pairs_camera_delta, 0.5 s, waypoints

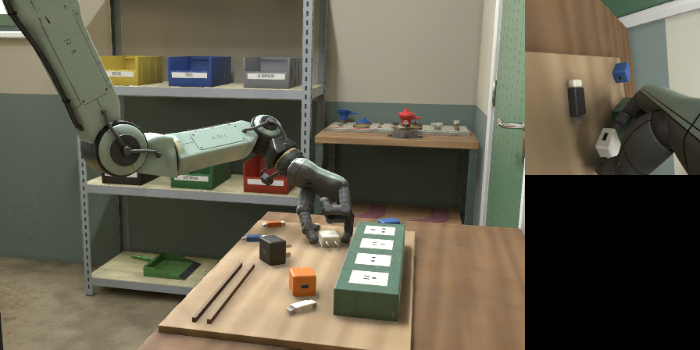R 136 122 1276, 5 88 -48, 100 -2 8, 27, tips 20 24 149, 20 88 150, 8 53 90, -13 48 80. Base. Camera 1201, 1 -98 -20

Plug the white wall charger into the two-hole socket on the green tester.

position x=+0 y=+0 z=+1 rotation rx=+0.1 ry=-0.1 rz=+0.0 grip=-9 thumb thumb_x=+0 thumb_y=+6 thumb_z=+0 index index_x=+0 index_y=-6 index_z=+0 middle middle_x=+0 middle_y=+0 middle_z=+1 ring ring_x=+0 ring_y=+0 ring_z=+0 | base forward=+0 left=+0 turn_left=+0.0
